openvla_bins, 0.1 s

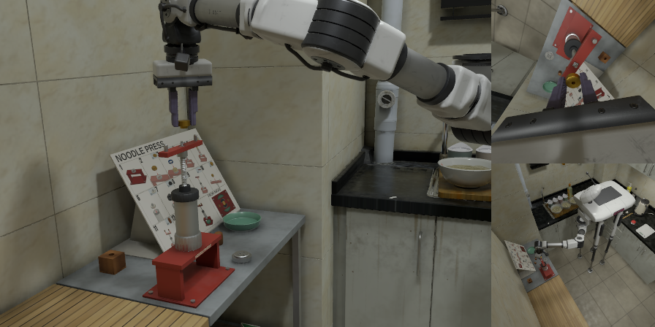R -129 -91 991, -2 93 36, -94 11 -34, 26. Base. Camera 501, -4 -97 -23

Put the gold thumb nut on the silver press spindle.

127 133 127 128 128 128 37 128 128 128
